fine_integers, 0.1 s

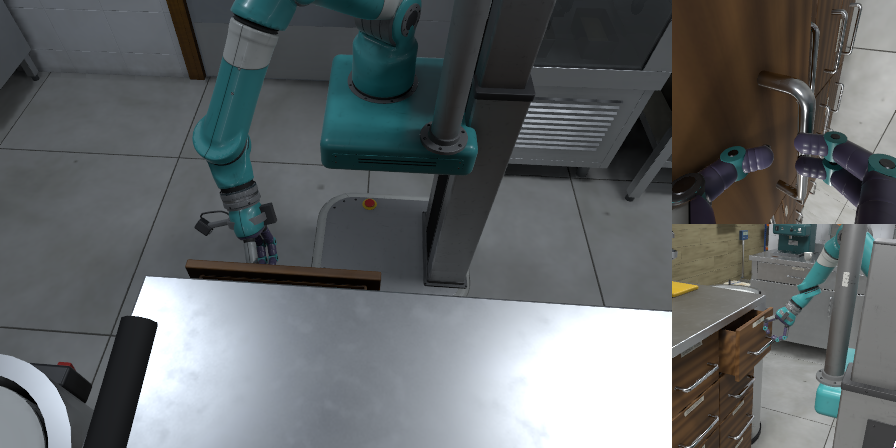R 237 460 805, -28 52 -81, 0 -84 -54, 14, tips 0 -14 109, 10 13 109, -10 14 109. Camera 73 873 1509, 6 -60 -80, -100 -9 -2
23663,46001,80530,-25527,-1014,3605,1369,0,-1440,10852,967,1348,10878,-967,1391,10925

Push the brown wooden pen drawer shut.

23647,50622,80626,-25227,-1080,3517,1496,0,-1616,10856,967,1312,10869,-967,1399,10918
